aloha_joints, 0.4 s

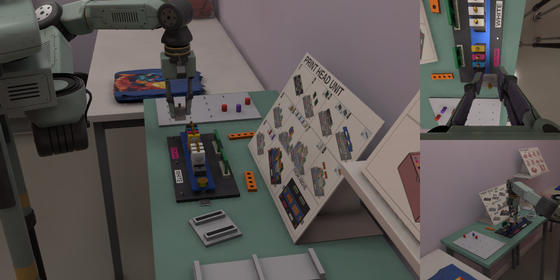R joints -88 112 64 128 58 96 57, 536 92 133, 0 1 -100, -97 22 0, 29. Torso joints 620. Base. Camera 182 -994 644, 33 82 -47, 93 -38 -1
[-1.539, 1.950, 1.117, 2.232, 1.005, 1.671, 0.989, 0.24, 0.620, 0.000, 0.000, 0.000]

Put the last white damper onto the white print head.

[-1.248, 1.964, 1.058, 2.259, 0.946, 1.680, 0.656, 0.17, 0.621, 0.000, 0.000, 0.000]
